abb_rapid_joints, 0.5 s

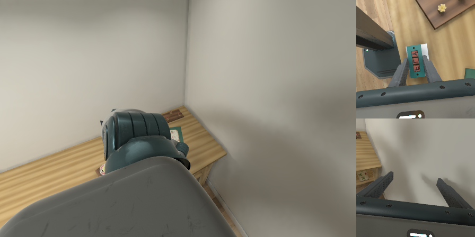R joints 70 46 -28 139 -101 90 15, 529 -142 641, 60 57 -57, 79 -52 31, 128. L joints -24 56 -27 128 46 -93 45, 129 363 49, -38 1 -93, 1 100 0, 41. Torso joints 923. Base. Head 66 46. Camera 86 75 849, 28 63 -72, 91 -41 0
T_ROB_R: MoveAbsJ [69.7,45.6,-27.9,138.8,-101.3,89.7,14.7], vmax, fine, tool0;
T_ROB_R: g_MoveTo 128.0;
T_ROB_L: MoveAbsJ [-23.8,55.5,-26.9,128.4,45.9,-92.6,44.8], vmax, fine, tool0;
T_ROB_L: g_MoveTo 40.8;
Set_torso [922.7];
Set_base [0.0,0.0,0.0];
Set_head [65.9,45.9];

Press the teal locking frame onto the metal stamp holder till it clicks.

T_ROB_L: MoveAbsJ [-23.7,55.0,-27.3,127.6,45.3,-92.2,44.4], vmax, fine, tool0;
T_ROB_L: g_MoveTo 30.9;
Set_base [-0.1,-0.1,0.0];
Set_head [65.7,45.8];
